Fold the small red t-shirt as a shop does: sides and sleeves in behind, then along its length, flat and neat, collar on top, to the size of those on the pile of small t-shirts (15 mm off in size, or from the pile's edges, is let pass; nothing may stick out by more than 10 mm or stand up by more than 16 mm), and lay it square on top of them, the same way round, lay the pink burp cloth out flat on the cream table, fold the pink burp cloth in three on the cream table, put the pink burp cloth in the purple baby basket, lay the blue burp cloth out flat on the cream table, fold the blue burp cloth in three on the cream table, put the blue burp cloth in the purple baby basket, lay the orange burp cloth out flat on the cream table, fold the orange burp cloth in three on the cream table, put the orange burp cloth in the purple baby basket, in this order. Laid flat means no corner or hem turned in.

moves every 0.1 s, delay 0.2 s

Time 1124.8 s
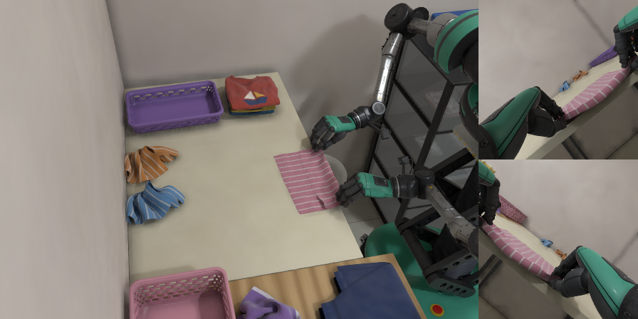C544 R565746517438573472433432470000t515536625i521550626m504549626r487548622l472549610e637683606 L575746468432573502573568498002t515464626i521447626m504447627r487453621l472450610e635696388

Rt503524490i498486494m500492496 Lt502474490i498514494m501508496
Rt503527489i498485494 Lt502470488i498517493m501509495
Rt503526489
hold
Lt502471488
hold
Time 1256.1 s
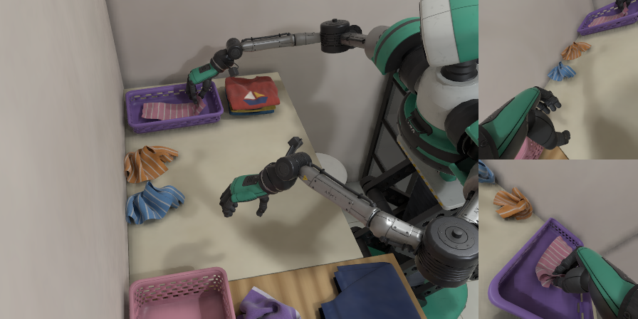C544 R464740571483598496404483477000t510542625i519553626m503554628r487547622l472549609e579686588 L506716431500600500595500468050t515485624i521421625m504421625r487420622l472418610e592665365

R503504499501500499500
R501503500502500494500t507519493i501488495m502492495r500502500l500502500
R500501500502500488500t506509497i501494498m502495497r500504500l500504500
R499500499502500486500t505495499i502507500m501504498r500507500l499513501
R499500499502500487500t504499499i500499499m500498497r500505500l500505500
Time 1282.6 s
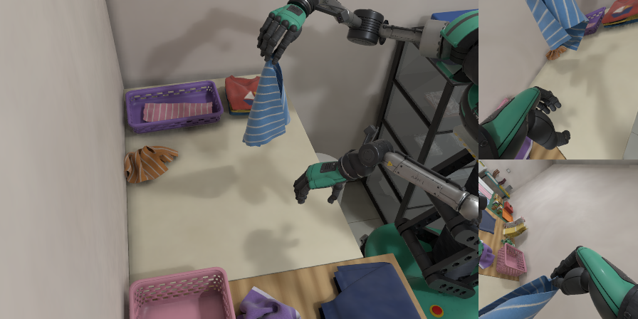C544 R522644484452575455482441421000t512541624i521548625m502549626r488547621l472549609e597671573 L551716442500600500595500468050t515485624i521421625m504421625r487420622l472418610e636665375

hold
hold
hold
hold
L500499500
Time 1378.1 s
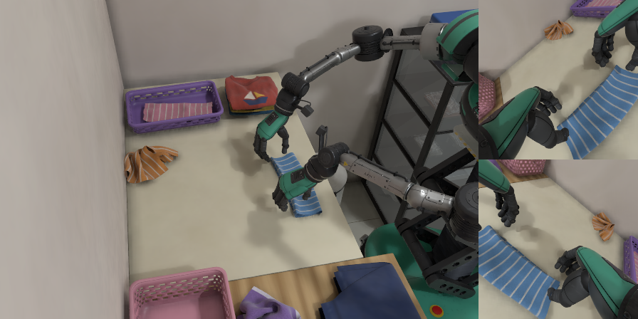C544 R529739503520598494410516459040t515519625i521575625m504574625r487575622l472577609e603686577 L540739460516598514599484498040t515480624i521426625m504426625r487425622l472423609e620677397

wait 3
R503498502500496500500 L504499503499499500500t500501500i500499500m500499500r500499500l500499500
R505496504500492501500t500499500i500501500m500501500r500501500l500501500 L508499505499497500500t500502500i500498500m500498500r500498500l500498500
R507495504501490501500 L510498506499497500500
R507496504501489501500t500498500i500501500m500502500r500502500l500502500 L511498506498497499500t500502500i500498500m500498500r500498500l500498500
R507496503501488501500m500501500e501495505 L511498506498496499500
R506497503502488501500t500498500i500501500m500501500r500502500 L510499507498496499500t500503500i500498500m500498500r500498500l500498500
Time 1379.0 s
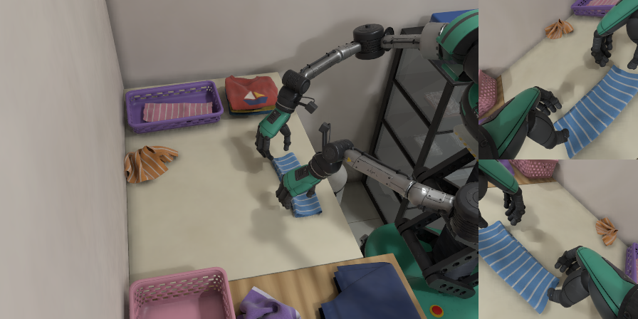C544 R531738505520598497415515449042t515519624i521575625m504575625r487576622l472578609e604686578 L543739462516598513599484502043t515482624i521424625m504424625r487424622l472422609e620677396

R506496503502488501500m500501500 L511499507498496499500
R507497503501487501500t500498500i500502500m500502500l500502500 L511498507498496499500t501503500i500497500m500498500r500497500l500497500
R507497503501486501500r500501500 L511499507498496499500l500498500
R507497503502485501500i500502500r500502500 L510499507498496499500t500502500i500497500m500497500r500497500l500497500
R506497502502485501500m500501500 L510499506498496499500m500498500
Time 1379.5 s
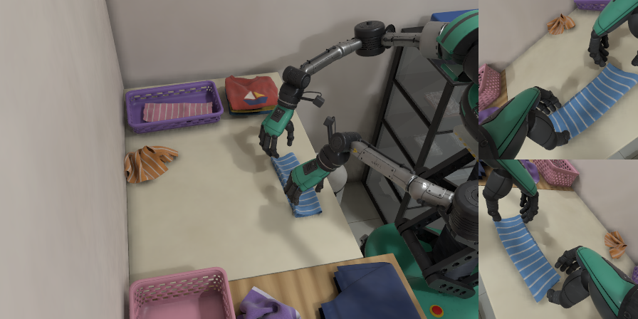C544 R535737507517598504429515431046t514516624i521577625m504578625r487578622l472580609e604684580 L548738466516598511598483510049t515485624i521421625m504421625r487421622l472418609e620676397

R506498502501484501500t501498500i500502500m500502500r500502500l501502500 L509499506498495499500t500503500i500498500m500498500r500498500l500498500
R506498501501484501500 L508499506497495499500m500498500r500498500
R505499501502484501500t500498500i500502500m500502500r500502500l500502500 L507499505497495499500t500503500i500498500m500498500r500498500l500498500e496495507
R504499501502484501500m500501500r500501500 L506499504497495499500i500498500m500498500r500498500
R504499500502484502500t500498500i500502500m500501500r500501500l500501500 L505500503498495499500t500502500i500498500m500498500r500498500l500498500
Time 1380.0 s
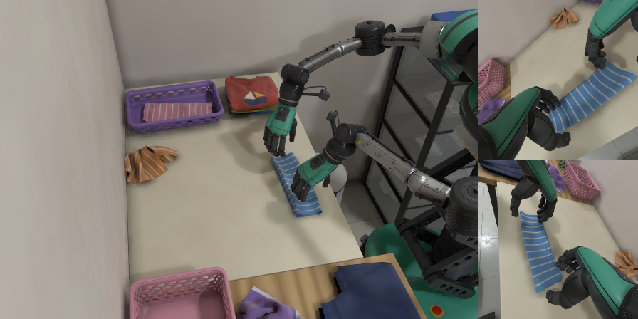C544 R538736508512599512451516414050t515514624i521579625m504580625r487580622l473582609e605684581 L553738469517598508596482519055t515489624i521418625m504418625r487417622l472415609e619676399

R503499500502485502500m500501500r500501500 L504500502498495499500t500502500i500498500m500498500r500498500l500498500
R503499499501485501500l500501500 L502500502498496499500
R502500500501486501500m500501500r500501500l500501500 L501501501
R501501499501486501500 L501504500499499500500
R501504498501487500500 L500508500
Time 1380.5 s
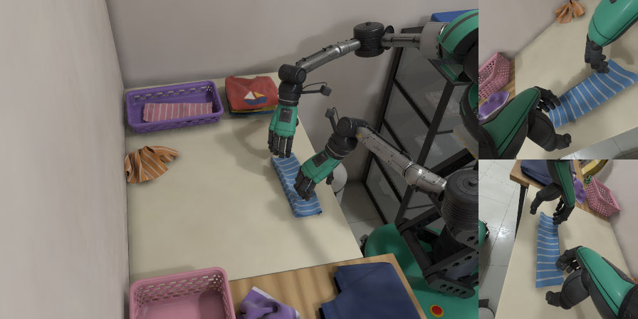C544 R539736508505598518477518404054t515512625i521581625m504581625r487582622l472584609e603684579 L555738470518598506594481528061t515491624i521416625m504415625r487415622l472412609e617674403

R501507497501488500500 L500511500
R500512498501489500500e495500492 L500513500
R500515498501490500500 L500513500
R500519499501494500500 L500513500
R502523500500497500500 L501513500
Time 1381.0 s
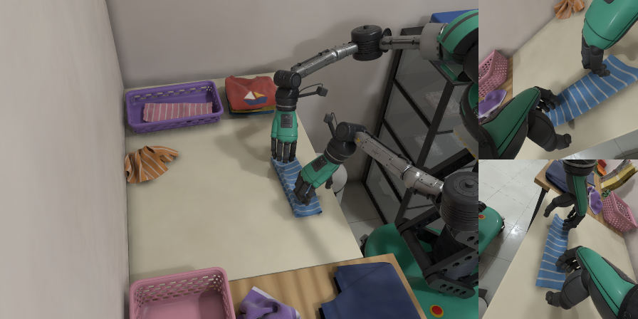C544 R539740508500598520499520402054t515512625i521581625m504582625r487582622l472584609e601685575 L555743470518598505594481528061t515491624i521415625m504415625r487415622l472412609e617677404

R501516500500499500500 L501508500
hold
hold
Li500499501m501499501
Ri500501501 L499501500
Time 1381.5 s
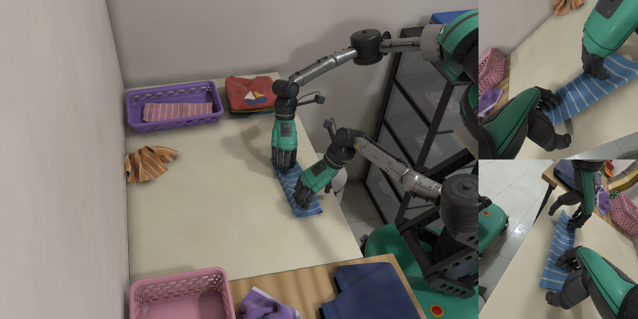C544 R539746507499598521503521402054t515512625i521581625m504581625r487582622l472584609e601687573 L555747470518598505594482528061t515491624i521415625m504415625r487415622l472412609e617679404

R501501500500503500500 L497501498500502499500
R502501500500505500500r500501500 L495501497500504499500
R503502500501506500500i500502500 L494501496500505500500
R503502500501506499500 L493501496500505500500i500498500m500498500
R504501500501506499500 L493501496500505500500
R504501500501507500500i501503500 L493501496500506500500i500497499m499498500
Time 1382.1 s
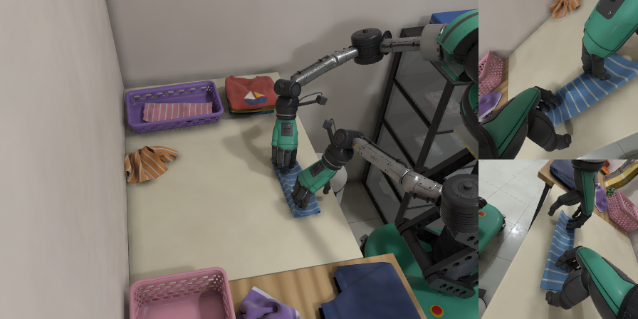C544 R540746507500598520497520402054t515512625i521581626m504582625r487583622l472584609e602688574 L554747470518598504595482524061t515491624i521416626m505416625r487415622l472412609e617679404

R505502500501507500500 L493501497500506500500
R505502501500507500500 L493501498500506500500
R506502500500508500500 L493501498500506500500i500498500
R506501500501508499500r501500500 L493501498500507500500e499497500
R507501500501508499500 L493501499500507500500
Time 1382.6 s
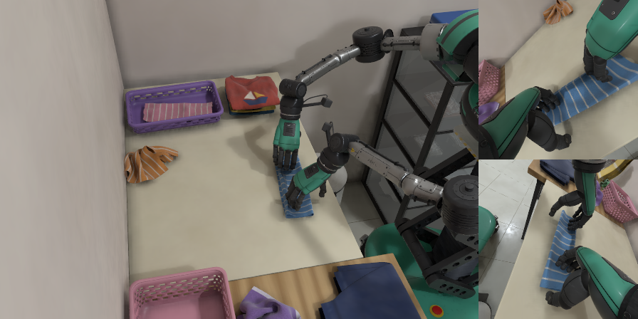C544 R542746507503598520486520403054t515512624i521582625m504582625r487583622l472584609e603688577 L550747468518598502597482514062t515491624i521414625m504415625r487415622l472412609e618679403

R507502500501509500500 L493500499500507500500m500498500
R508501500501509500500 L493500499500508500500
R509501500501509499500r499500500 L493501499500508500500i500499501m500498501
R509502500500510500500 L494501500501508500500
R509502500500510500500 L494501501500508500500
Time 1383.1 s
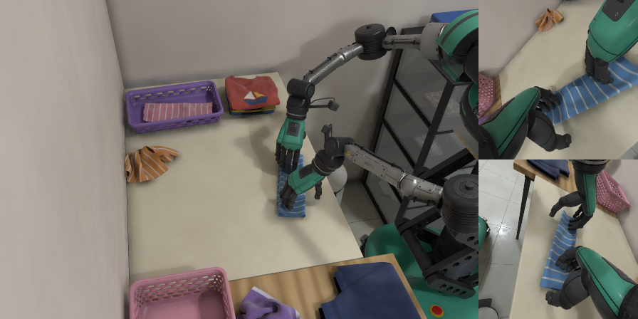C544 R545746507506598520471521407055t515512624i521583625m504582625r488583622l472584609e606687581 L547747467517598500598483501062t515491624i521414625m504414625r487415622l472412609e617678403

R510502500501510499500 L494501502500508500500i500499500m501499500
R510502500501510499500i500499500 L494501503500509500500
R510502500501510500500 L494501504500509500500
R511502500501510500500 L495501504500508500500i501499499
R511501501501510499500 L496501505500508500500
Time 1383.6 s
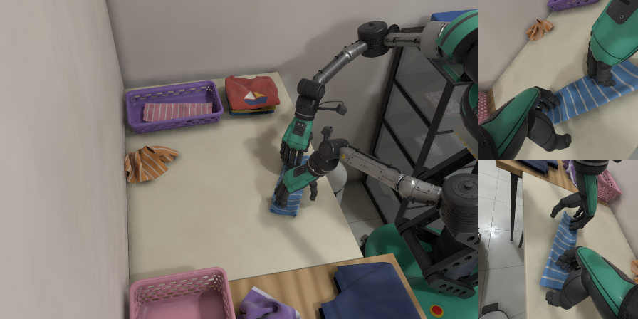C544 R550746507509598518455520413055t515512624i521583625m504582625r487583622l472584609e609687585 L543747468517599497597483486062t515491624i521415626m504414625r487415622l472412609e617678404

R511501500501510499500e503496506 L496501505500508500500
R511501500501510499500 L496501506500508500500m499500500
R510501500500509500500 L497501506500508500500e498499505
R510501500500509500500 L498500506501508500500i499500500m500499500e498498505
R510501500501509499500i501499500 L498500506500508500500i499500501
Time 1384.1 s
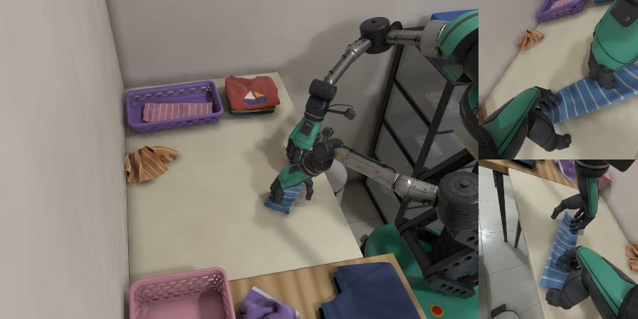C544 R556746506513598516440521423055t515512624i521582625m504582625r487583622l472584609e611686588 L541747470516599495594483471062t515491624i522415625m504415625r487415622l472412609e616679407

R510501500501508499500 L498501507500507500500
R510502500500508500500 L499501507500507500500m500500501
R509502500500508500500i500499500 L499501506500507500500
R509501500501507499500 L499501507500506500500
R509501500501507499500 L499501507500506500500
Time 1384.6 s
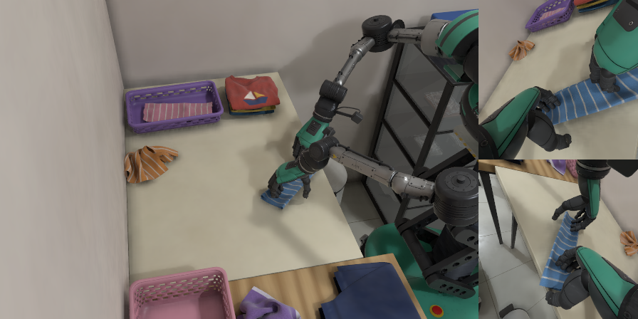C544 R561746506515598514429520433055t515512624i521582625m504582625r487583622l472584609e613685590 L540747473515599493589484458062t515491624i521416626m504414625r487415622l472412609e615679409

R508501500501507500500 L500501507500506500500
R508501500500507500500 L501501506500505500500i501498499
R508501500500506499500 L501501506500505500500
R508501500500506499500 L501501507500505500500
R507501500501506500500 L501501507500505500500
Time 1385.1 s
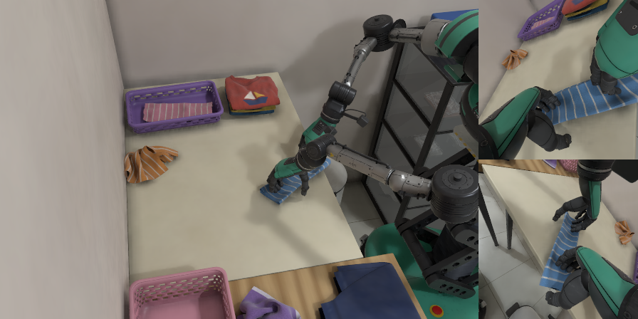C544 R565746506516598512421520443055t515512624i521582625m504582625r487583622l472584609e615685591 L539747477513599492584484449061t515491624i521415626m504415626r487415622l472412609e615680412

R505501500 L501501504
Lm501498499
R501501500500500499500
Li500500501
hold
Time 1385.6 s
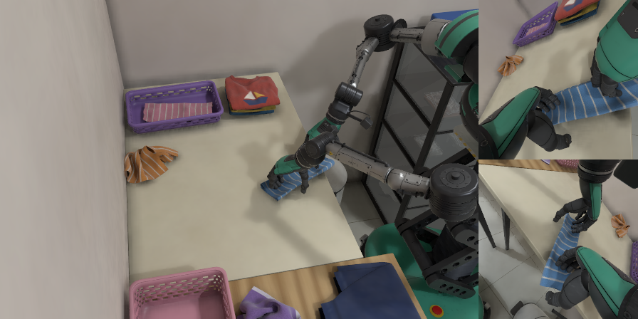C544 R568746506517598511417520449054t515512624i521582625m504582625r487583622l472584609e615686592 L540747479512599491581485443062t515491624i521414625m504415625r487415622l472412609e615680413

R500500501 Lm500499501
R500497503500499501500 Lm499500501
R500493504499499502500r500499500 Lm499501500
R499494505497498504500 Li499500500
R499498506496498506500m500499500l500499500 Lm500501500
R500500507495497508500
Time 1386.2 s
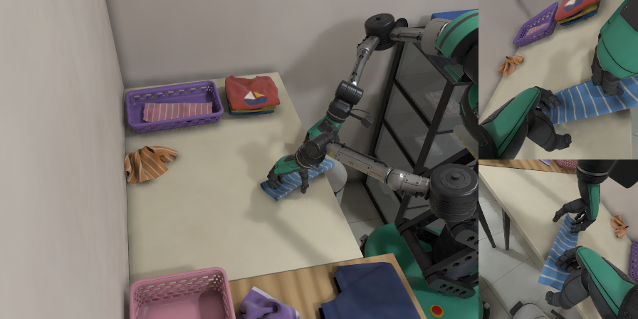C544 R568745507516598510417519448054t515512624i521581625m504582625r487583622l472584609e616685593 L540747479512599491581485443062t515491624i521415626m504414625r487415622l472412609e615680413

R500501506494497509500t500501500
R500502506494497509500
R500503506495497508500r500499500
R500504505495497508500i500499500 Li500500499
R500505503495497507500
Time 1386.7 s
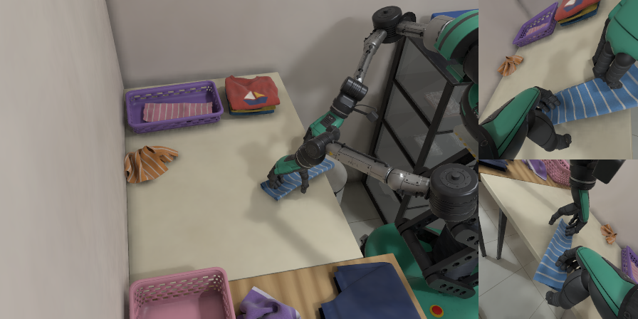C544 R567745509502600501418502443053t515513625i521581625m504581625r487582622l472583609e624682599 L540747479512599491581485443062t515491624i521415626m504415625r487415622l472412609e615680413

R500508502496498505500
R501510501497499504500i500501500 L500499499
R501509501496499506500i500501500r500501500 L500491499i501500500
R501506502495500508500t500499500m500501500l500501500 L500482498
R502505502494500509500 L501478498
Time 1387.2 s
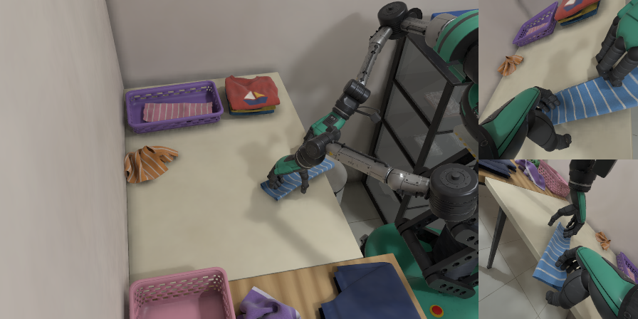C544 R567748511491599493421488440053t515513625i521580625m504581625r487581622l472583609e629680603 L540747479512599491581485443062t515491624i521415625m504415625r487415622l472412609e615680413

R502505502493500510500i500501500m500501500r500501500 L502479497501499500500t500499500i500501500m500501500l501501500
R501505502492500511500t500499500m500501500 L502479494501497501500e501488488
R500505501492500512500t500499500m500501500r500501500l500501500 L502479491501495502500m500500501r500501500l500502500e502487485
R500505500491500513500t500499500m500501500 L504479488501494503500t500499500i500501500m500501500l500501500e505488481
R500504500490500513500t500503500i500497500m500498500r500497500l500497500 L505478484502494503500i500501501r500502500l500502500e507490478
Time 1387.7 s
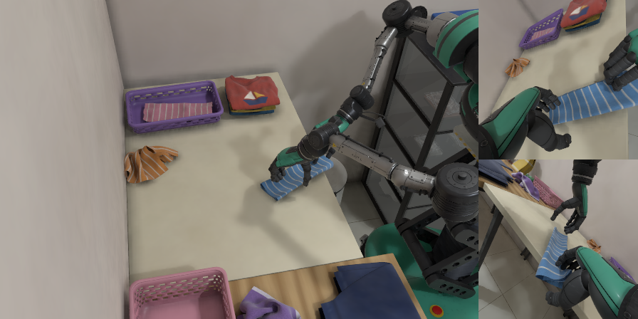C544 R567751511475595481425468442055t515512624i521582625m504582625r487582622l472584609e634680605 L540737477512599492582486445061t515491624i521415625m504416625r487415622l473413609e615676409

R499503499490500514500i500498500m500499500r500494500l500494500 L506478480502494503500t500494500i499504500m500502499l500501500e509490476
R498502498489500514500t500509499i500495500m500498500l500494500 L507480476502494502500t500497500i500503500m500502500r500502500l500502500
R498501497490500513500t500504500m500496500l500497500 L508481473501494502500t500495500l500501500
R498500497491499512500t500504500i500495500m500495500r500497500l500497500 L509483470501494502500t500500501m500502500r500502500l500501500
R498500498492500511500m500495500 L510485469502494502500
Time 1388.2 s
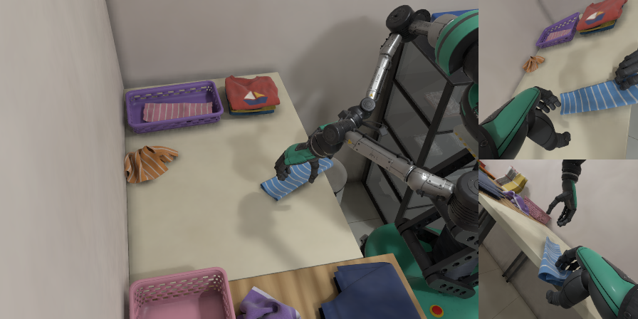C544 R566752510454582465435442450050t515516624i521579625m504581625r487578622l472580609e639686605 L543726468507600496589492454054t515487624i521419625m504417625r487417622l473416609e619670397

R499500499493500509500t500504500i500495500m500495500r500495500l500495500 L510487468501494502500t500501500i500501500m500502500r500502500l500501500
R499496498t500504500i500495500m500495500r500495500l500495500 L510490469501495502500e519494475
R498492499501500500500t500504500i500495500m500496500r500495500l500495500 L510493470501496502500t500499499i500502500l500501500e519494477
R498491499503500497500t500504500i500495500m500496500r500495500l500495500 L509495470501496501500t500496500i500503500m500501500
R500492500503500496500t500504500i500495500m500496500r500495500l500495500 L508496472501496501500t500499500i500501500
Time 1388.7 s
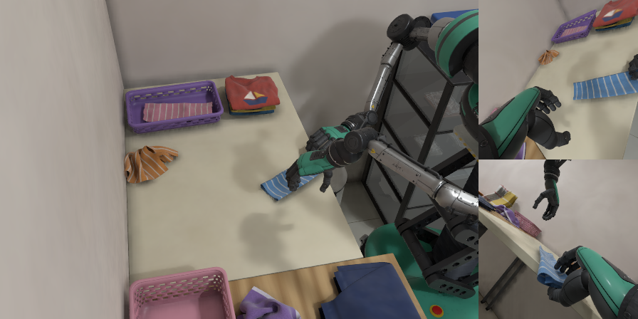C544 R565752509442568455446427459036t515521624i521572625m504573625r487572622l472574609e641692604 L548718452502600499593498464052t515487625i521420625m504420625r487419622l473417609e629667382

R500493500503500496500t500504500i500495500m500496500r500495500l500495500 L506498483
R500493500503500496500t500504500i500495500m500493500r500495500l500495500
R501494501t500505500i500495500m500496500r500495500l501495500 L500500500
R502495501t499507500i500495500m500494500r500495500l501495500
R501497501t499505500i500495500m500495500r500495500l500495500
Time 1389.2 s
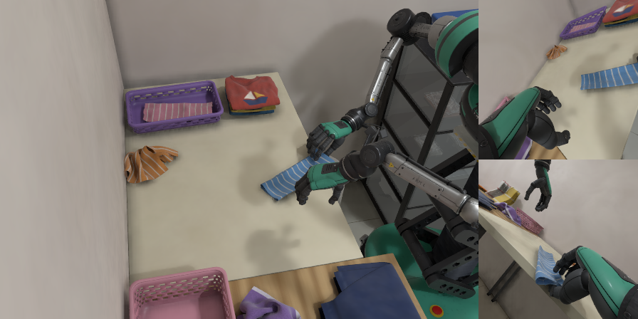C544 R565748509447574459442433455024t516526625i521564625m504567625r487565622l472566609e640687605 L551717441500600500595500469049t515485624i521421625m504421625r487420622l473418609e636667375

R501497500t500505500i500495500r500495500l500495500
R501498500501500499500t500499500i500495500m500495500r500495500l500495500
R501499500502500498500i500495500m500495500r500494500l500495500
R500500500501500498500i500494500m500495500r500494500l500495500
Ri500494500m500495500r500494500l500495500
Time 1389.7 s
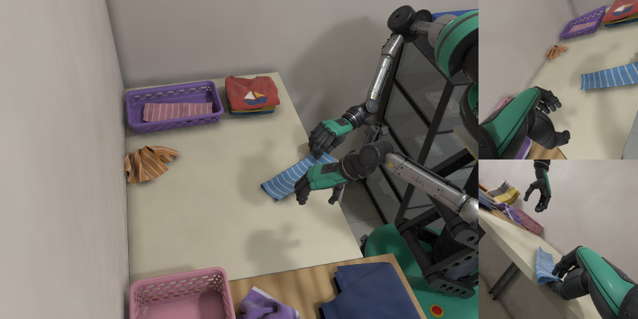C544 R565746509447575460441434454009t515533625i521557626m504559625r487557622l472558609e640685606 L551717441500600500595500469049t515485624i521421625m504421625r487420622l473418609e636667375

Ri500494499m500495500r500494500l500495500
Ri500495499m500495500l500495500
Rm500495500
Rt500507499i499497499m500499500
Rt501515496i499494497m500499498
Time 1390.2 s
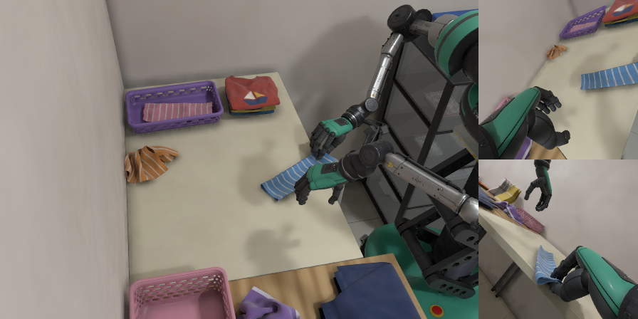C544 R565746509449576460440435454004t515530625i521548625m504551625r487548622l472550609e640685606 L551717441500600500595500469049t515485624i521421625m504421625r487420622l473418609e636667375

Rt502523492i498489495m500497497
Rt503525491i498487494m500495497
hold
hold
Rt503522491m501494498
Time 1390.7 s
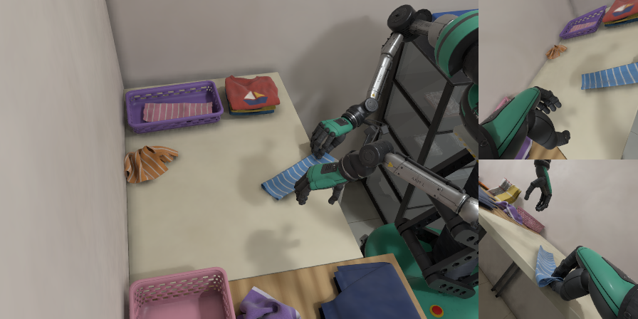C544 R566746509449576460440435454000t514535624i521549625m504549624r487547622l472549609e640685606 L551717441500600500595500469049t515485624i521421625m504421625r487420622l473418609e636667375

hold
Ri494488495
Rt503522491
R500499500
R500497500
R499493499
R498491498
R498490498
